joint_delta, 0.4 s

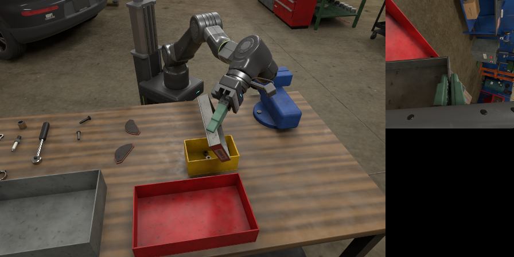R joints 29 61 20 -49 71 149, 660 -572 313, 2 -83 -55, 10 -55 83, 4. Torso joints 448. Camera 911 -994 738, -45 61 -66, 81 59 0

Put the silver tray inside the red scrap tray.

R545518440631489543496
